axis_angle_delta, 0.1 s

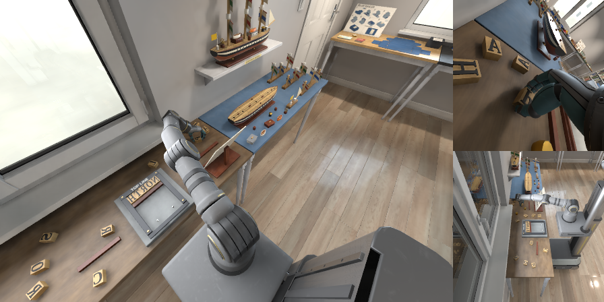R 559 -294 17, 0 0 -100, -37 -93 0, 33, tips 13 16 104, 18 62 105, 3 63 105. Base. Head -48 50. Camera -8 100 698, 43 -48 -76, -75 -67 0

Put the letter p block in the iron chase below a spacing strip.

position: 0.0 0.1 1.9; gripper: 1.9; thumb: 0.0 0.7 -0.1; index: 0.0 -0.4 0.0; middle: 0.0 -0.3 -0.1
head: 0.1 0.0
